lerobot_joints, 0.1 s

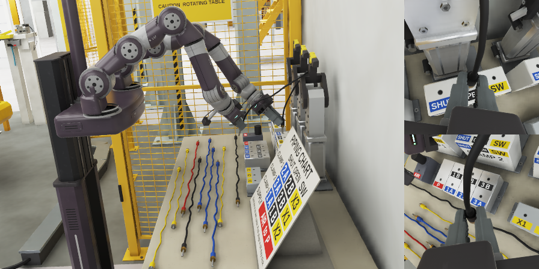R joints -5 53 -4 113 -71 -36 52, 528 -23 215, 37 59 -72, 56 -76 -33, 14. L joints -3 67 -3 84 -49 -21 32, 688 96 182, 67 -31 -67, -42 -91 0, 13. Torso joints 876. Base. Camera 521 -1586 702, -8 95 -31, 99 6 -8
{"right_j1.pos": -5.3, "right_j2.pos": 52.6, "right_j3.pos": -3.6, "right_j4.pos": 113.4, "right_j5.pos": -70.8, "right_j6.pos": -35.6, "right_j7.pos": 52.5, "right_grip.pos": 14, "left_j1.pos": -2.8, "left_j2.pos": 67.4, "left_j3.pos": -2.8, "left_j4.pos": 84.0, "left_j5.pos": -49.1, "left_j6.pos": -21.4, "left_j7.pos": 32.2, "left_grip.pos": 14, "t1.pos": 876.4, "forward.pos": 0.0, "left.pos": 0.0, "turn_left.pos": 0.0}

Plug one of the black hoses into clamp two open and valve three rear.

{"right_j1.pos": -5.3, "right_j2.pos": 52.6, "right_j3.pos": -3.6, "right_j4.pos": 113.4, "right_j5.pos": -70.8, "right_j6.pos": -35.6, "right_j7.pos": 52.4, "right_grip.pos": 0, "left_j1.pos": -2.8, "left_j2.pos": 67.9, "left_j3.pos": -2.4, "left_j4.pos": 83.4, "left_j5.pos": -47.5, "left_j6.pos": -22.3, "left_j7.pos": 30.6, "left_grip.pos": 0, "t1.pos": 876.3, "forward.pos": -0.1, "left.pos": 0.1, "turn_left.pos": 0.0}
